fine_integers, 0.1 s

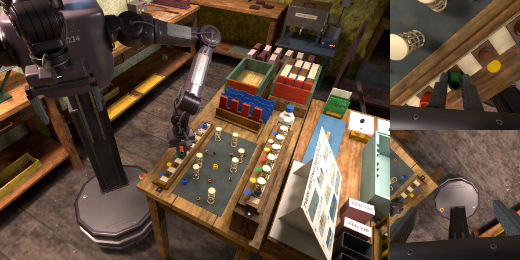R 444 -11 494, 0 0 -100, 0 -100 0, 110. L 303 323 48, 0 0 -100, -16 -99 0, 19. Base. Camera 986 46 864, -66 33 -68, 43 90 2
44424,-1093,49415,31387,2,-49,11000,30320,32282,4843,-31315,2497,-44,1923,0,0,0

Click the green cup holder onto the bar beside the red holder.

44334,-1158,49467,31384,2,-43,11000,30278,32212,4859,-31324,2501,-24,3091,2,-12,1
